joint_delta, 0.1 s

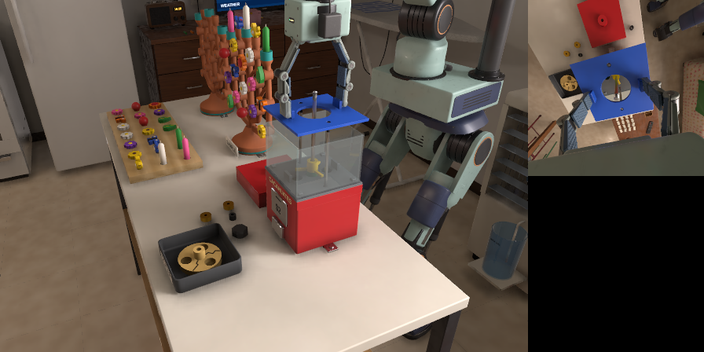R joints -10 29 13 81 -7 70 -57, 542 178 280, 0 0 -100, -99 16 0, 105. Torso joints 309. Base. Camera 1033 771 578, -46 -73 -51, -84 55 -3

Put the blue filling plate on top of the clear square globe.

R500502500505499492501489 B500500500
